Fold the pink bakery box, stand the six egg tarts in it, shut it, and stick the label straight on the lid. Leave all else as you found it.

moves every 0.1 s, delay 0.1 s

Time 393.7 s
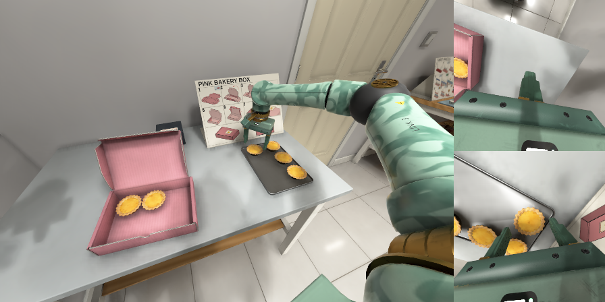C540 R532604379500600500415500552078e581533327 L383588275501600499408500462000e377512206 E472540

R500518500
R500508500500500500497
hold
R500499499500500500497
hold
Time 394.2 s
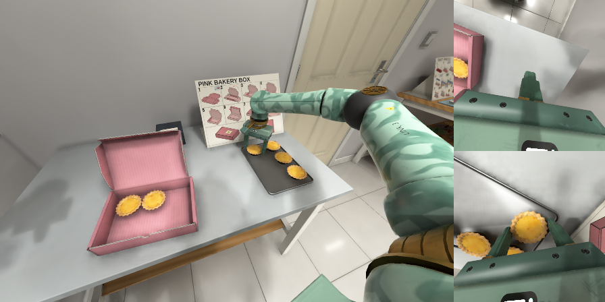C540 R532611379500600500415500552069e580537327 L383588275501600499408500462000e377512206 E472540

R501499500500500500497
hold
hold
R500499499
R500499499501500500497
R500499499501500500496
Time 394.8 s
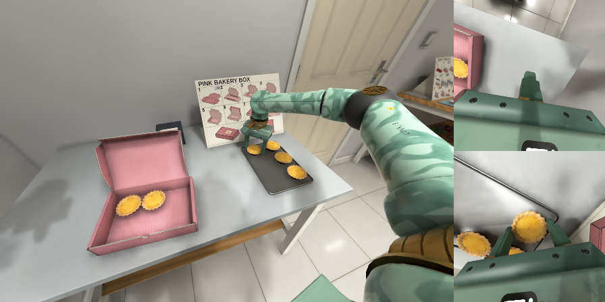C540 R532611379500600500415500552066e580537327 L383588275501600499408500462000e377512206 E472540

R500499499500500500508
hold
R500500500500500500508
hold
hold
hold
